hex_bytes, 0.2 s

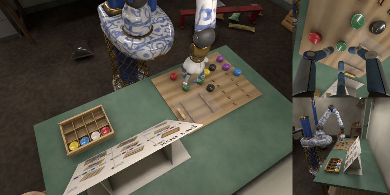R 206 652 499, -1 100 -1, 48 0 -88, 44, tips 0 -30 147, 26 15 146, -26 15 146. Base. Camera 1511, 0 85 52, 100 0 0

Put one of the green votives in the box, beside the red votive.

80980D8B6800800800A618007D97FF82681880E7D381680E800800800
